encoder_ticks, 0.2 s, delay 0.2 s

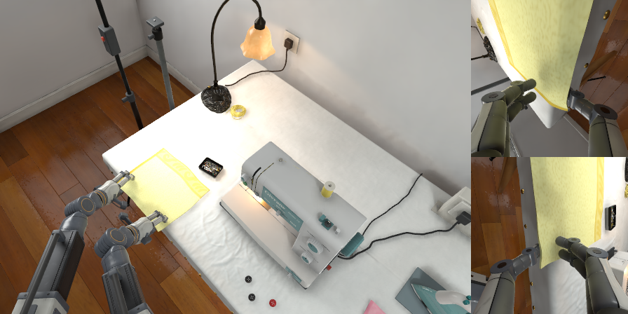R joints -30 79 99 -39 -61 85, 632 7 10, 57 -31 -77, 55 -55 63, 19, tips 0 -17 145, 12 17 147, -12 22 147. L joints 4 77 154 34 -33 -62, 786 151 7, 73 -25 -63, -48 48 -74, 40, tips 0 29 146, 12 -29 147, -12 -29 147. Torso joints 537. Camera 197 -245 1072, 56 0 -83, 3 -100 2
1711,2946,99,1610,1352,3011,19,0,-17,145,12,17,147,-12,22,147,2096,2919,154,2431,1677,1347,40,0,29,146,12,-29,147,-12,-29,147,537

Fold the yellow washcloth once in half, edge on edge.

1712,2956,98,1613,1345,3003,4,0,-9,145,12,9,147,-12,14,147,2099,2924,150,2430,1671,1347,24,0,19,146,12,-21,147,-12,-21,147,537
